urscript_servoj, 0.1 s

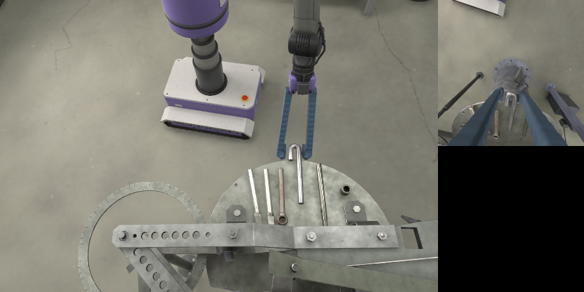R joints 42 57 111 -123 20 -21, 528 -612 781, 8 -45 -89, 99 17 0, 59. Torso joints 273. Camera 476 -1116 1894, -18 39 -90, 97 23 -10
servoj([0.7405, 1.0021, 1.9457, -2.1489, 0.3451, -0.3646])
rq_move(175)
set_torso([0.273])

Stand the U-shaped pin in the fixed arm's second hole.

servoj([0.7406, 1.0012, 1.9478, -2.1583, 0.3469, -0.3561])
